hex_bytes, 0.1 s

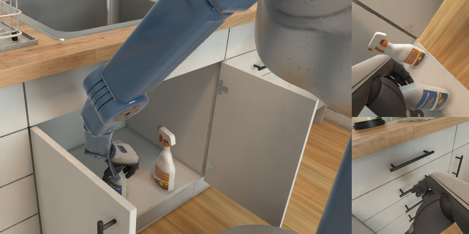R 478 542 1418, -67 75 -3, 5 8 100, 136, tips 21 -16 175, 30 149 177, 6 149 178, -18 150 173, -40 147 146. L -141 961 1180, -25 93 26, -73 0 -68, 70, tips 21 -21 177, 30 -112 179, 6 -112 178, -18 -112 173, -39 -115 155. Camera 1105, 4 50 87, 100 -8 0

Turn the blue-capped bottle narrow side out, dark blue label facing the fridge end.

8008008008008008000008008008008008008008008008008008008008008008007FD8047FD800800800714800800800800800800800800800800800800800800800
